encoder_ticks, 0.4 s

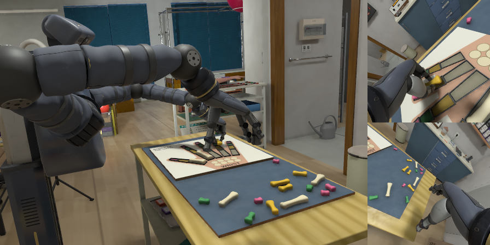R joints 37 120 -27 122 105 -53 20, 398 -434 251, 0 0 -100, 100 0 0, 96, tips 15 -12 123, 21 106 124, 4 106 125, -13 107 122, -28 104 102. L joints 91 38 -101 88 62 -53 52, 656 165 61, 0 0 -100, -99 16 0, 4, tips 15 -32 124, 16 -57 125, 6 -45 63, -10 -42 56, -22 -41 51. Torso joints 551. Base. Camera 86 -1029 463, 31 92 -23, 94 -34 -8
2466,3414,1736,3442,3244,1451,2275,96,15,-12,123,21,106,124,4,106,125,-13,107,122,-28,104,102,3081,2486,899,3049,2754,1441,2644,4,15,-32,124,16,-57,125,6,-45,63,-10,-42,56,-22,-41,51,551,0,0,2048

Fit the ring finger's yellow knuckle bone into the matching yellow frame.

2466,3414,1736,3442,3244,1451,2275,96,15,-12,123,21,106,124,4,106,125,-13,107,122,-28,104,102,3064,2484,899,3041,2740,1449,2659,0,16,-43,120,18,-46,121,6,-45,62,-11,-43,56,-21,-41,51,551,0,0,2048
